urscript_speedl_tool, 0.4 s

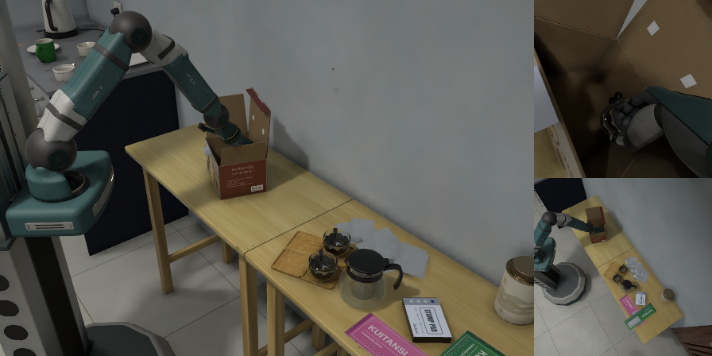R -86 838 1402, -4 99 -11, 74 10 66, 23, tips 15 28 124, 21 66 126, 4 66 125. Base. Camera 923, 0 53 85, 100 1 0

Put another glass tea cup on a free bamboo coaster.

speedl(in_tool([0.000, 0.001, 0.016, 0.00, 0.00, 0.00]), a=5)
rq_move(193)
set_thumb([0.000, 0.000, 0.000])
set_index([0.000, 0.000, 0.000])
set_middle([0.000, 0.000, 0.000])
set_base([0.000, 0.000, 0.000])
